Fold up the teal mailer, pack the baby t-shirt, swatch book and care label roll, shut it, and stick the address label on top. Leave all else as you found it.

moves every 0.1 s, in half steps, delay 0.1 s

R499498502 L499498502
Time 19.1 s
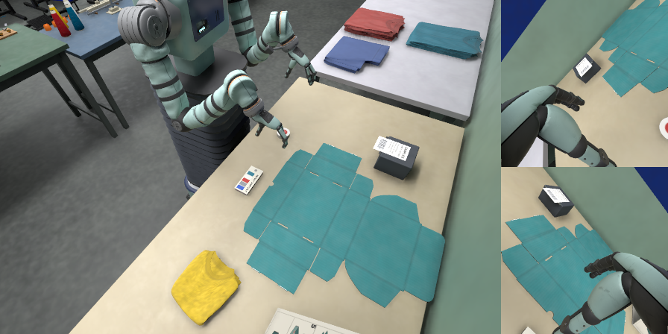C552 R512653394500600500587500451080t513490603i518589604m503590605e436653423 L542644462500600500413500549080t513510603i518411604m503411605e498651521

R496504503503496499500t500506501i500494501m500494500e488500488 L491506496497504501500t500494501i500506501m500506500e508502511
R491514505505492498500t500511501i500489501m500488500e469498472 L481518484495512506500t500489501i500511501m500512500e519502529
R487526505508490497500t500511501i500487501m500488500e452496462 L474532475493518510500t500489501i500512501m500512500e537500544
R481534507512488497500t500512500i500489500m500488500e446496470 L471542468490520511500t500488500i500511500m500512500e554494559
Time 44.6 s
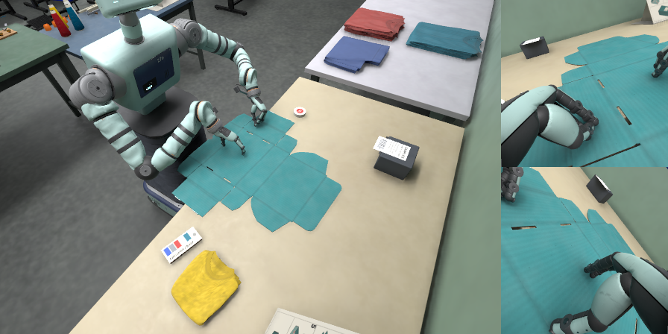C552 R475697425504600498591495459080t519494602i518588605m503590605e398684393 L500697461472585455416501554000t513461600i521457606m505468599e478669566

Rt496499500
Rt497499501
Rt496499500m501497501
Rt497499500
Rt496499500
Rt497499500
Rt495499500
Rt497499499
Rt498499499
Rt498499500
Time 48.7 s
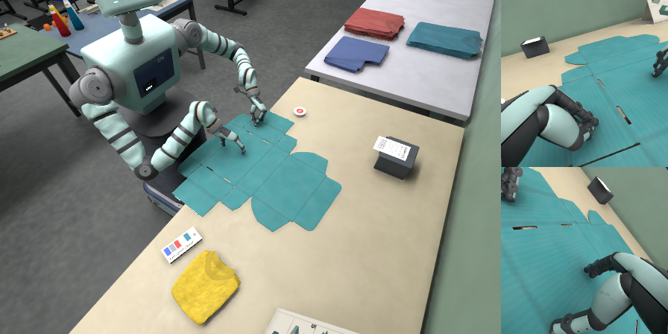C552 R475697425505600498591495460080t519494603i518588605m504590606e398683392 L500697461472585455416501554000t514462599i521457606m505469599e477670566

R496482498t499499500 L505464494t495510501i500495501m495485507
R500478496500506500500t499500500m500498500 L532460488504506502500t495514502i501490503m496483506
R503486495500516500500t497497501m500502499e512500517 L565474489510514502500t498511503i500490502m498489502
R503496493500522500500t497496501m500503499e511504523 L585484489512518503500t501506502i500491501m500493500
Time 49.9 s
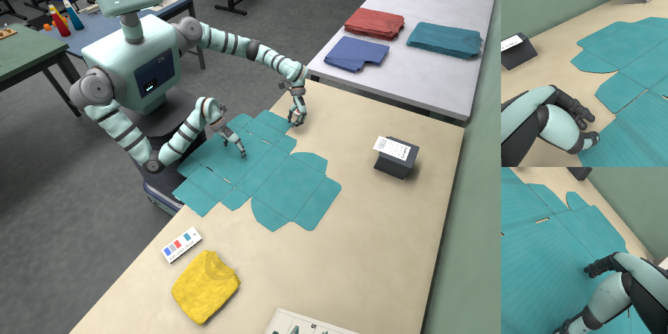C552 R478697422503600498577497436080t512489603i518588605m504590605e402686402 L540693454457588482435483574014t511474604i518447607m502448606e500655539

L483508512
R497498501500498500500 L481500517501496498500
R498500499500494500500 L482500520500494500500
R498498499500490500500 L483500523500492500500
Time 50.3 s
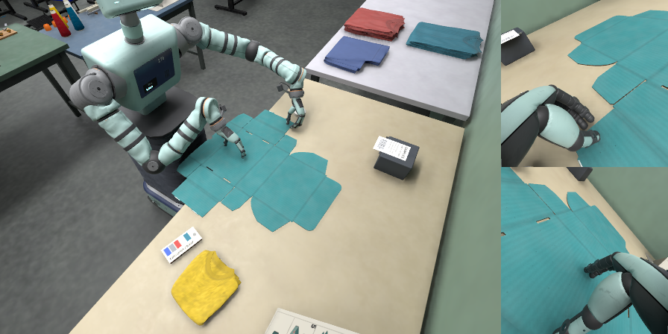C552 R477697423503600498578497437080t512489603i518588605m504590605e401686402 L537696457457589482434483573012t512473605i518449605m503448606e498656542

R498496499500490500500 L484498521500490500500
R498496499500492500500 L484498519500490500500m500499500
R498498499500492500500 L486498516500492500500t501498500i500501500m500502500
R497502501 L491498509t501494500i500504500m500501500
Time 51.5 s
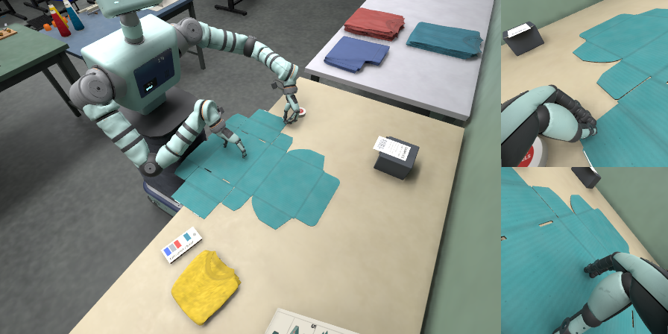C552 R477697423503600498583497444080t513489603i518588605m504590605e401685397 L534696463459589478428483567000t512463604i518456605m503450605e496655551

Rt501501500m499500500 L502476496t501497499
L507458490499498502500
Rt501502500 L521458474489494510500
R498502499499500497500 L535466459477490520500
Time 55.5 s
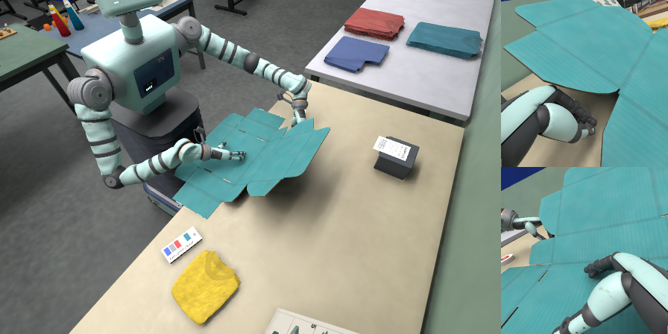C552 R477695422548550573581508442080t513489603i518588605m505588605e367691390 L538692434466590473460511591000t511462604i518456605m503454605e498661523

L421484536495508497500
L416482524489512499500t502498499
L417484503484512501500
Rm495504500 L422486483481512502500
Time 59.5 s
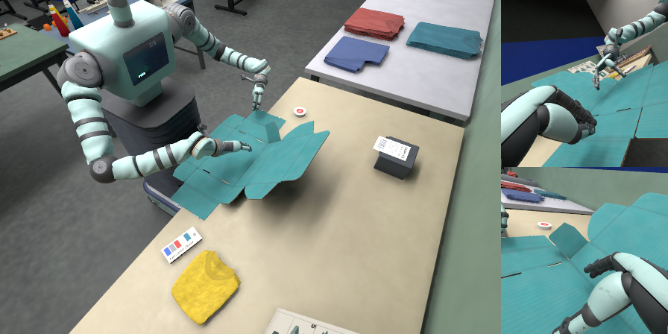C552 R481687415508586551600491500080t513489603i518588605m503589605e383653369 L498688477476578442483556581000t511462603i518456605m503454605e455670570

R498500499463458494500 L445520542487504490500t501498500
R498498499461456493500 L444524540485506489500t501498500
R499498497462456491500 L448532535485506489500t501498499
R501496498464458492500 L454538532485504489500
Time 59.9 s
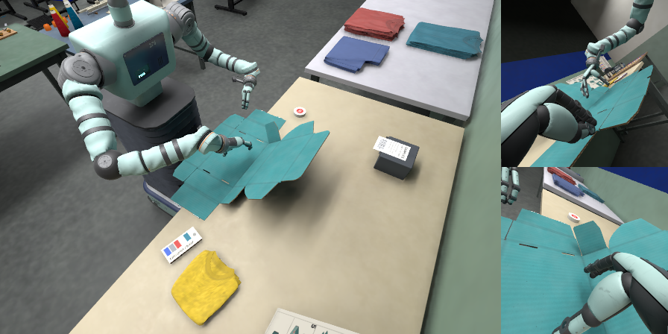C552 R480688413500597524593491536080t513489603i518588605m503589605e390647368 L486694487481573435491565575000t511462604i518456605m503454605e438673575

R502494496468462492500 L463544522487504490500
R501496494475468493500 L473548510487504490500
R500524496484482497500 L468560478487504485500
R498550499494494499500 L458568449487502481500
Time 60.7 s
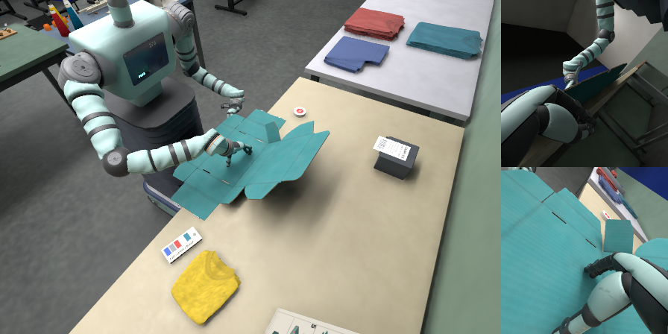C552 R481697412502600502579497562080t513489603i518588605m503589605e395648371 L469716475493562422506578562000t511462603i518456605m503454605e417684557

R497504501 L459492408499496502500e511506490
Rm501500501 L472472409502496505500e529504494
L481444432506496510500e533498509
Rm501500501 L487420456512496512500e541494526
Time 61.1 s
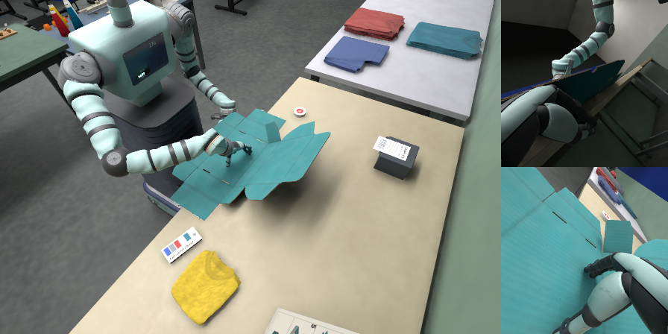C552 R481697412502600502579497561080t513489603i518588605m503589605e395648371 L460713453495561421501579561000t511462603i518456605m503454605e418685553

Rt501502501 L496408471515496516500e559490534
Rt503506502 L504404478517498517500e575488529
Rt504508503 L517400477524498520500e581494503
Rt505508503m500501500 L534408474531496523500e575504467
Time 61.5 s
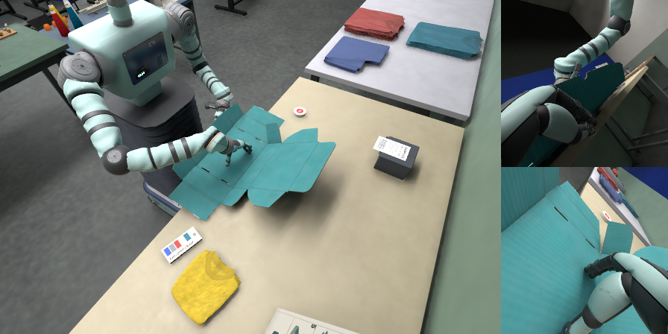C552 R482696412501600500579499561080t510485601i518588605m503589606e396647371 L459694447489569429491571570000t511463603i518456605m503456604e429683559

Rt505508503 L557438469532494522500e582506443
Rt505507503m502499501 L569474466531496519500e590496441
Rm502497501 L573504472532496517500e586486448
Rm502496501 L568526481528498515500e574482460
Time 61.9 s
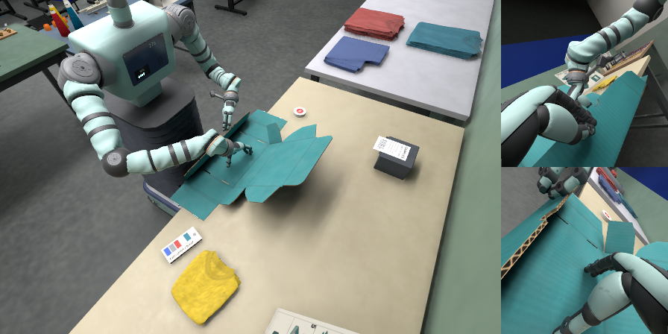C552 R481698411502600501579498561080t513490603i518588605m503593605e395648371 L470684440479581446479550584000t511463603i518456605m504456604e447683549

Rm502495501 L557546491523498513500e550486473
L542550500516498508500e527492486
Rm501495501 L517516510507498499500e508496502
Rt504500500 L496476518502498492500e497498516
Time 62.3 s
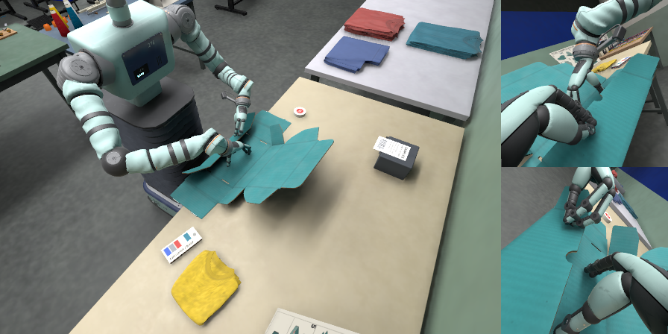C552 R480697412502600501579498562080t512494604i518588605m504590605e395648371 L480689439473586457475537589000t511463603i518456605m504455602e459680543

R504500500500500500500t504499500 L504504491498500504500t501498500
Rt503499500 Lt501501500i500499500m500499501
R498502499 L500510496t501505500i500497500
Rt502500499m499500500 Lt500505500
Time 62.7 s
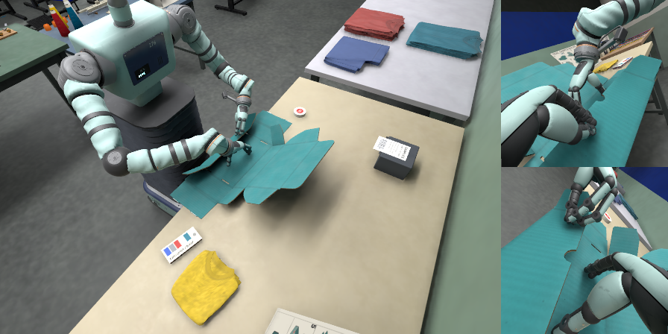C552 R481697412502600501578497562080t514491604i518588605m505587606e395648371 L480689439472585456474538589000t512464604i518456605m504458602e460680543

Rt501499499m499501500 Lm500495504
Rm498501500 Lm499493504
Rt502498499 Lm499492505
Lm499491505
Rt502499500m498501501 Lt500499501m499490506
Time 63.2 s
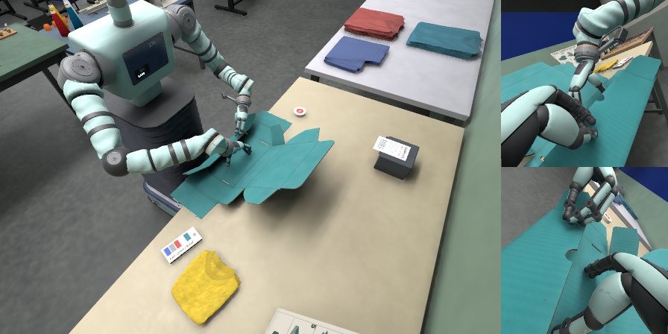C552 R481697412503600501578497562080t514491603i518588605m504588605e395648371 L480689439473585456474538589000t512469604i518453605m504459602e460680543

Rt502500500 Lt501499501m499489506
Rt501501500m499502501 Lm499489506
Rt501502500m499502500 Lm499488506
Rt500501500 Lm499487506
Rt498499501
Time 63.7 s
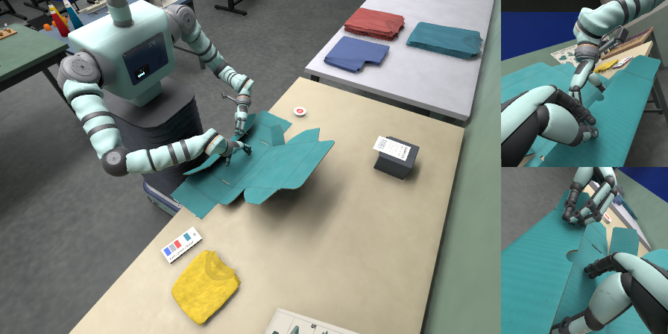C552 R481697412503600501579497562080t517490603i518588605m503588606e395648371 L480689439473585456474538589000t513468605i518453605m504457603e460680543

Rt495499501m500502500 Lm499487506
Rt496499500m500502499 Lm499486506
Rt499500500
Rt499500500 L498508499500502500500t500497500i500502500m499495504
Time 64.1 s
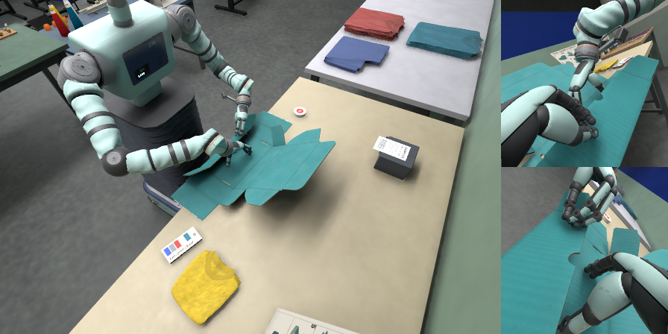C552 R481697412503600501579497562080t514489603i518588605m502590606e395648371 L480689439473585456474538589001t513468605i518453605m503454605e460680543

R498508499m501501500 L499506497495508496500t500497499i499503500m500499501
R497516501 L502504496493514492500t501487495i499508497m500504498
R497518501 L511510492501512498500t503477489i498515493m501508496
Rm502501501 L520518490511504505500t504474486i499517491m500508496
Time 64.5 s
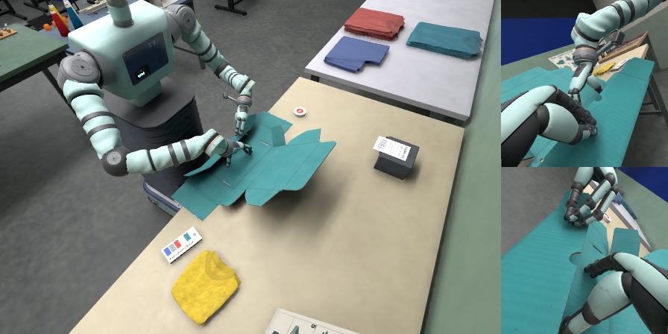C552 R481698412503600501579497562080t513489603i518588605m502590604e395648372 L480689439473585455479541589000t513465604i518455606m504455605e461679543

L522524491512500503500t502484493i497511495m500504499
Rt501501500 L521528492506500501500t501496498i497503498m500500501
Rt502501500m503498501 L520530496t500505501i500497501m500496503
Rt504500500m503496501 L515528501t500506501i501497501m499496504
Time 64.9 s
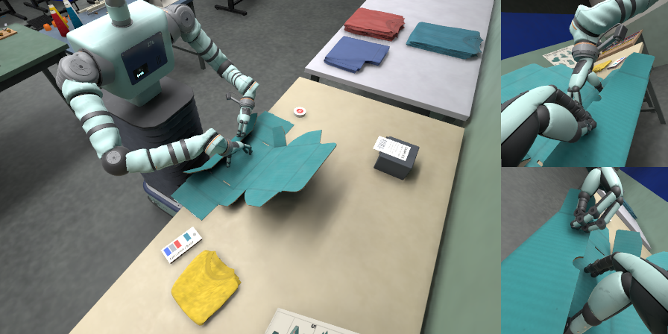C552 R481698412503600501579497561080t509490603i518588605m502593605e395648372 L482690436470586459482537591000t512457601i517459604m504460601e465677540

Rt505500501 L508510511501500498500i501499501
Rt506500501m503495502 L501488521500500496500t499505501
Rt506501501m502495502 L487466527501498494500e491500529
Rt505502500m501495502 L472452531502496490500m499496502
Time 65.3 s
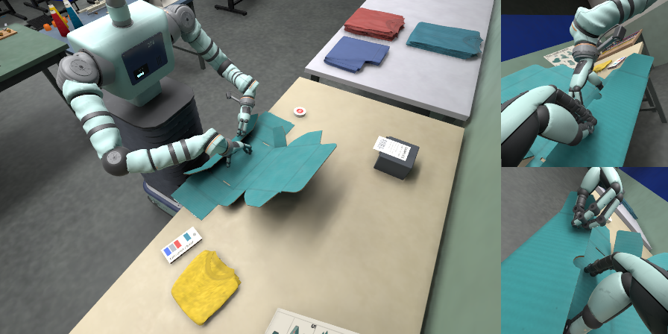C552 R481698412503600501579497562080t510489603i518588605m504593604e395648372 L483689438471587459482537591000t512460601i519455605m504459602e465677542

Rt504503501m500495502 L474450527506496487500
Rm499495502 L486452520508496488500
Rt506504501 L514462509506508487500t500506501i500497500m499495501
Rt505504501m499494502 L544472496502522486500t500514502i501489501m499490501
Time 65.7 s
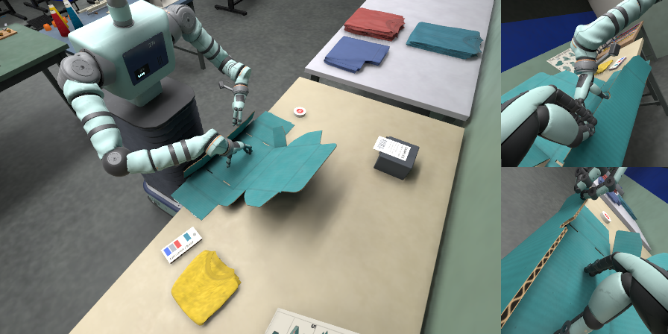C552 R482698412504600501579496562080t512487602i518588605m505591605e395648372 L479678444481590461482536592000t512463602i519455606m503456605e466675547

Rt506505501m498494502 L571476489500532482500t500519502i501483501m500484501e563456474
Rt506506501m498493502 L588476486499538479500t500516501i500485500e564454462
L594478484498542477500i498492499m501492499e560452453
Rt506507502 L592484483498542477500m501497499e553454443
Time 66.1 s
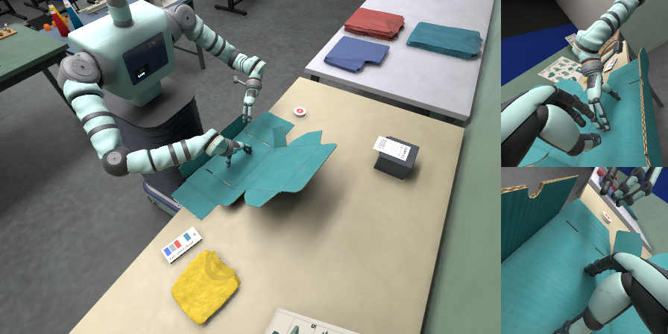C552 R482698412503600501578497562080t512488602i518588605m505592605e395648372 L491674443485593465504536593021t512477604i520443607m502443606e480666542

Rt506507502m498491503 L591492485498542477500e546454435
Rt506508502 L591498485498542477500t501500501
Rm497491503 L584502486499536479500
R496518498t506507502m497491502 L571506489500530482500
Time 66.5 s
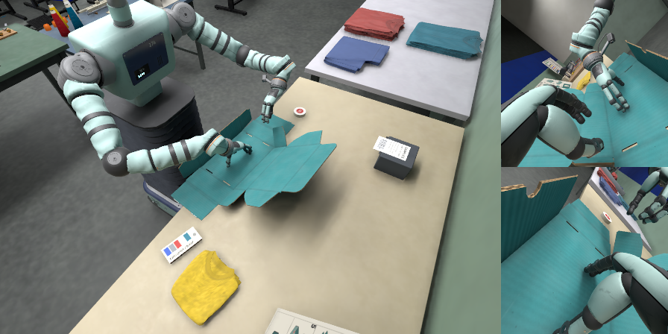C552 R482698412503600501578497562080t513488602i518588605m505591605e395648372 L514671439490594467544534583033t512484604i518438605m503438605e490655528

Rt506507501m497490502 L541506493500520487500
Rt506506501
L502502501
Rt505505500m497489501
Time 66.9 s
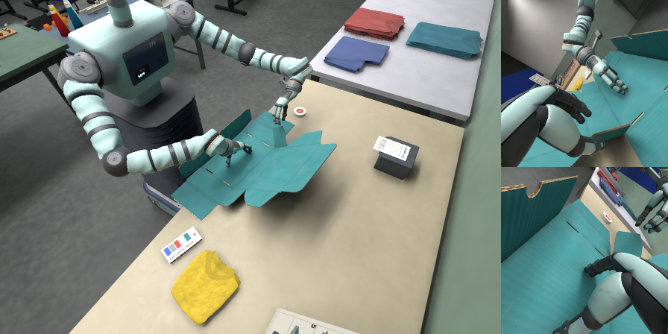C552 R481697412503600501578497563080t513489602i518588605m504592605e395648372 L524672438493594468560530575032t512483605i518438605m503438605e494648519

Rt505504500
hold
Rm497489502 L498498499
hold
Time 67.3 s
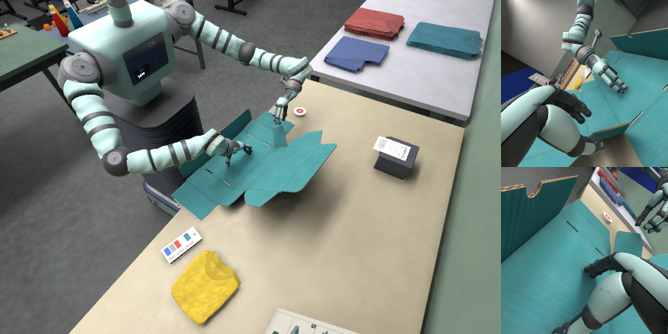C552 R482698412503600501578497563080t514489602i518588605m503589605e395648372 L524672438494595468559529575032t512483605i518438605m503438605e494648519

Rm498491502
Rm499492502
Rt504505501
Rt503505501m500494502
hold
Rm501495502
hold
Rm501496503
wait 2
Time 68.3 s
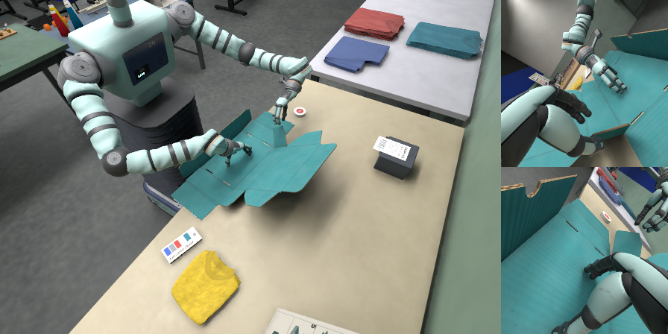C552 R481697411503600501578497562080t514490602i518588605m502588605e395648371 L524672438494595468559529575032t512483605i518438605m503438605e494648519

Rt502504501m501497502
Rm501497501
Rm501498501
hold
Rt501503500m501499501
hold
Rm502500501
hold
Rm502500501
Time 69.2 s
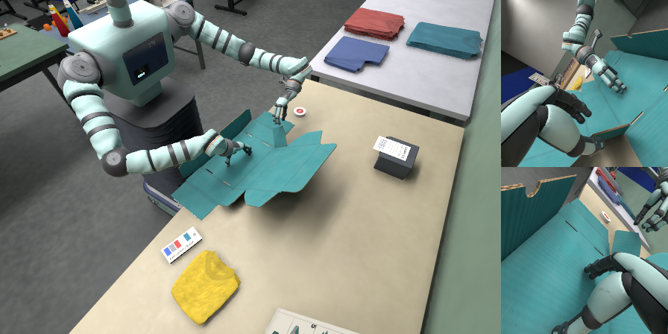C552 R481697411504600501579496561080t515491602i518588605m503588606e394648371 L524672438494595468559529575032t512483605i518438605m503438605e494648519

Rm502501501
hold
hold
Rt500503501m502502501
Rm502502500
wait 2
Rm501503500
hold
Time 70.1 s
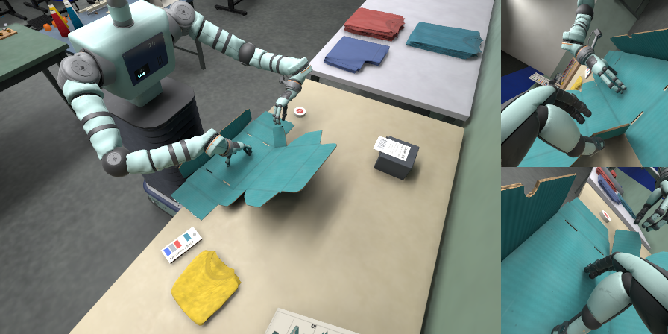C552 R481697411503600501579497561080t515491602i518588605m503588605e395648371 L524672438494595468559529575032t512483605i518438605m503438605e494648519

hold
Rt499503500m502503501
Rm502504501
hold
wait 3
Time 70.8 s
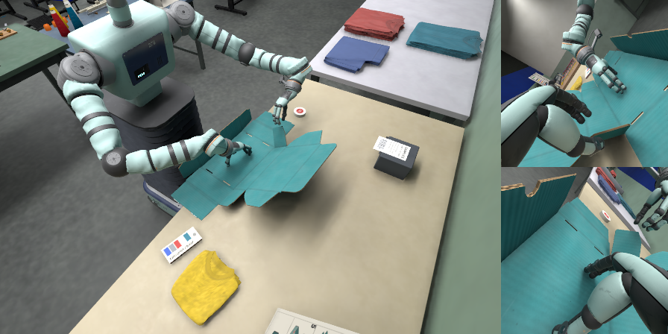C552 R481697411503600501579497561080t514491602i518588605m503589605e395648371 L524672438494595468559529575032t512483605i518438605m503438605e494648519

Rm502504500
hold
Rm501505500
hold
Rt498503501
hold
Rt499503500
Rt499503500
Rm501501500
